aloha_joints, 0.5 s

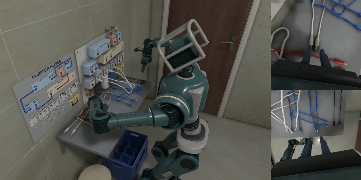R joints 140 75 -122 126 103 -90 39, 366 -311 1053, 17 2 -99, 15 -99 1, 28. L joints 87 33 -104 87 105 -46 -33, 527 50 869, 11 -51 -85, -98 -20 -1, 28. Torso joints 374. Base. Camera -62 955 1763, 30 -78 -56, -93 -37 1
[1.520, 0.570, -1.823, 1.518, 1.827, -0.796, -0.569, 0.25, 2.444, 1.309, -2.129, 2.196, 1.795, -1.564, 0.689, 0.25, 0.374, 0.000, 0.000, 0.000]

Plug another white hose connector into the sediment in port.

[1.526, 0.565, -1.857, 1.542, 1.803, -0.768, -0.515, 0.22, 2.440, 1.311, -2.132, 2.199, 1.790, -1.560, 0.690, 0.25, 0.376, 0.000, 0.000, 0.000]
